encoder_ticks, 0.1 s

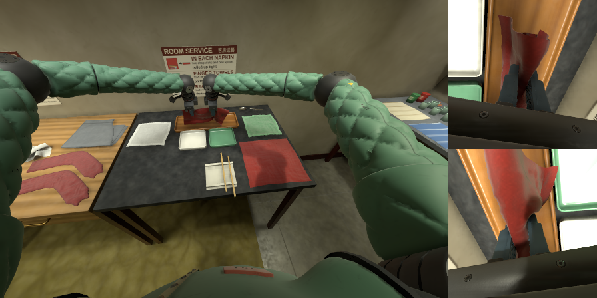R joints 89 25 -98 84 74 -73 -27, 939 -39 922, 30 0 -95, -95 1 -30, 16. L joints 99 27 -114 85 83 -61 -29, 947 86 924, 31 0 -95, 95 -2 31, 12. Torso joints 668. Base. Head -7 46. Camera 147 -9 1427, 68 -8 -73, -12 -99 0
3063,2337,931,3004,2888,1221,1741,16,3177,2352,756,3015,2992,1349,1714,12,668,0,0,2048,1969,2569

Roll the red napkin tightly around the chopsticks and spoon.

3059,2319,937,2954,2894,1228,1708,13,3171,2332,756,2965,3009,1356,1683,10,670,0,0,2048,1968,2569
